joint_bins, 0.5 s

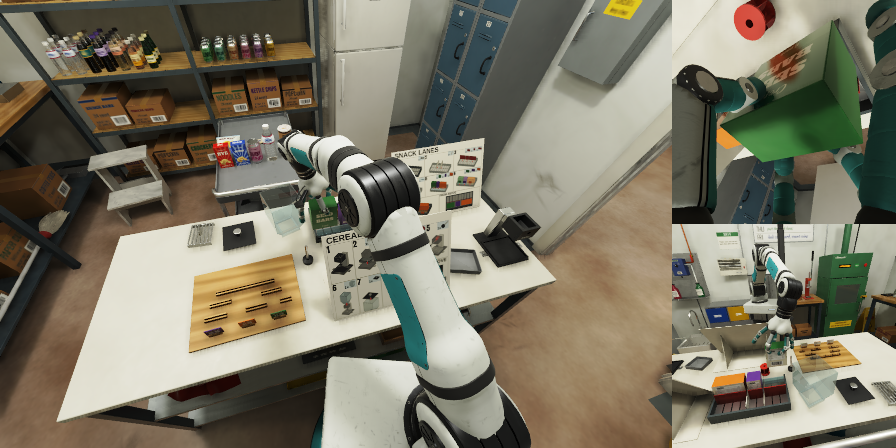R joints -31 47 67 -18 71 20, 659 276 216, 9 -29 -95, 95 31 -1, 57, tips 0 -36 146, 89 -29 145, 21 30 146, -21 29 146, -89 -29 145. Torso joints 771. Base. Camera 21 194 854, 65 4 -76, 7 -100 0

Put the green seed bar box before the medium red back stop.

136 171 67 129 141 113 67 128 128 128 128 128 128 129 127 128 128 128 128 128 128 128 128 128 128 128
